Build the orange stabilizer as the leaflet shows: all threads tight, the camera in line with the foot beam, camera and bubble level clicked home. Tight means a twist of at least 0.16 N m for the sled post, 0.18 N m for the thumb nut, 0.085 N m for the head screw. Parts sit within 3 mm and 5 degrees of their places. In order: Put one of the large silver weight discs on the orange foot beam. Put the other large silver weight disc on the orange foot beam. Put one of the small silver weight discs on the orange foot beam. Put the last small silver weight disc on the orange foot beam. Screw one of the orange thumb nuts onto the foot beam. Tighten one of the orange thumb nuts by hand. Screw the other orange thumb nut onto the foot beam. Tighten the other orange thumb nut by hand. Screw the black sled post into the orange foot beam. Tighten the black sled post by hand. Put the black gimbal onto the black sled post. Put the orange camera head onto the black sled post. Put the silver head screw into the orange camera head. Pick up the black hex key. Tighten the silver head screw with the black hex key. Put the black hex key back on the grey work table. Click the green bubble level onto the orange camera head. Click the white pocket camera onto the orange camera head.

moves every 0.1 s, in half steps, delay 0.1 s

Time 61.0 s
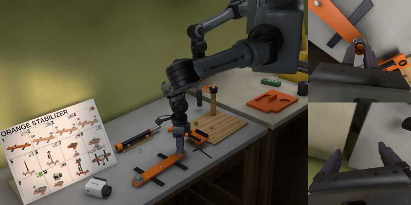C527 R554739765500600500470500405094e611648803 L520751628500600500535500594025e521638568

L499504496500602500500e502504498
L499504496500602500500
L499504496500602500500
L499504496500600500500e503504493
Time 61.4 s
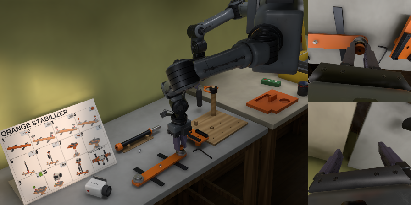C527 R554739765500600500470500405094e611648804 L520751628500600500591500542025e521638568

L499504496500600500500
L499504496500602500500
L499504496500602500500e503508495
L497504496500602500500
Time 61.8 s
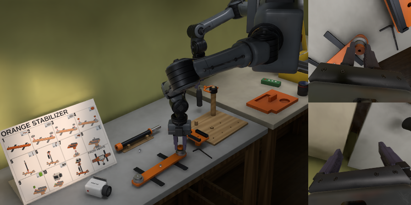C527 R554739765500600500470500405094e611648803 L520751628500600500594500466025e522639568

L497504496500600502500
L497504496500600502500
L497502496498594500500
L497502496498558500500
